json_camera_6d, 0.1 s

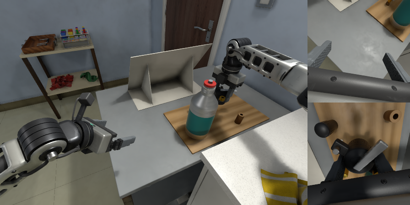R 295 -31 647, 0 76 64, 51 56 -66, 54. L -116 88 456, 39 11 91, 85 34 -41, 110. Base. Head -15 40. Camera 1310, 0 -77 -64
{"right": {"position": [0.295, -0.031, 0.647], "rotation": [0.863, -0.325, 0.387, 0.505, 0.556, -0.660], "gripper": 0.054}, "left": {"position": [-0.116, 0.088, 0.456], "rotation": [0.354, -0.934, -0.043, 0.849, 0.340, -0.405], "gripper": 0.110}, "base": [0.000, 0.000, 0.000], "head": [-0.263, 0.698]}

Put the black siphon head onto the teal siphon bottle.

{"right": {"position": [0.290, -0.050, 0.627], "rotation": [0.569, -0.529, 0.630, 0.823, 0.367, -0.435], "gripper": 0.043}, "left": {"position": [-0.098, 0.079, 0.454], "rotation": [0.357, -0.932, -0.066, 0.839, 0.351, -0.415], "gripper": 0.110}, "base": [0.000, 0.000, 0.000], "head": [-0.263, 0.698]}
